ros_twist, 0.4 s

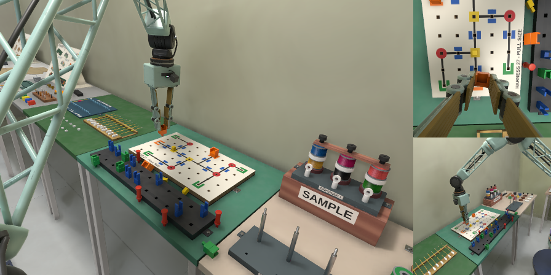R 729 530 112, -2 -2 -100, -99 16 1, 29. Base. Camera 103 -249 530, 69 58 -43, 67 -74 7

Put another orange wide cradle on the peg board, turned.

twist: {linear: {x: 0.036, y: 0.087, z: -0.100}, angular: {x: 0.00, y: -0.01, z: 0.32}}
gripper: {position: 0.019}
cmd_vel: {linear: {x: 0.000, y: 0.000}, angular: {z: 0.000}}
